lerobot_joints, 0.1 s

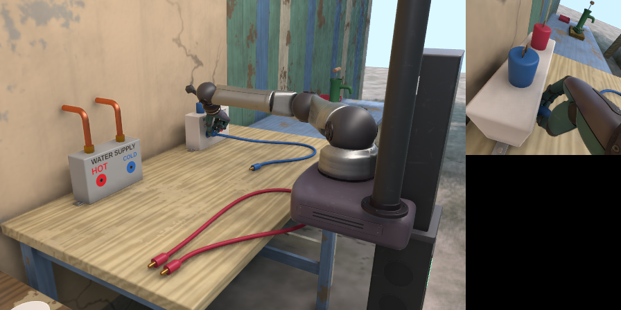R joints 52 94 96 63 -139 88 112, 689 -338 67, 33 -7 -94, -9 -100 4, 15, tips 10 33 123, 22 62 125, 7 63 125, -10 43 55, -22 42 51. Torso joints 680. Base. Camera -170 921 521, 49 -81 -34, -86 -52 0
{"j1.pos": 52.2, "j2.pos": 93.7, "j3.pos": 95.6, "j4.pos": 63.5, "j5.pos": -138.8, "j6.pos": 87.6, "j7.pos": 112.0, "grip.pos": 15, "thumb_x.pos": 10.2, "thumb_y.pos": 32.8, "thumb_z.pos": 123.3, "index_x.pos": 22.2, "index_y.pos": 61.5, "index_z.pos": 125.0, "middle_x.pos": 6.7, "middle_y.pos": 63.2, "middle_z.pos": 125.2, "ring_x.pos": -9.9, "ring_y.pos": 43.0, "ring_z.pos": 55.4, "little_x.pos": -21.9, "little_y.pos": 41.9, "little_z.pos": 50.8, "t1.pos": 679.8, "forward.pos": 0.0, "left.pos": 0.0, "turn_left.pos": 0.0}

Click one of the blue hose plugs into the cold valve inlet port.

{"j1.pos": 50.9, "j2.pos": 93.5, "j3.pos": 95.6, "j4.pos": 61.9, "j5.pos": -138.7, "j6.pos": 86.6, "j7.pos": 111.7, "grip.pos": 0, "thumb_x.pos": 19.4, "thumb_y.pos": 67.6, "thumb_z.pos": 106.5, "index_x.pos": 20.5, "index_y.pos": 43.3, "index_z.pos": 117.7, "middle_x.pos": 5.1, "middle_y.pos": 45.1, "middle_z.pos": 116.2, "ring_x.pos": -10.0, "ring_y.pos": 43.2, "ring_z.pos": 55.0, "little_x.pos": -21.4, "little_y.pos": 41.5, "little_z.pos": 51.2, "t1.pos": 679.9, "forward.pos": 0.1, "left.pos": 0.0, "turn_left.pos": 0.0}
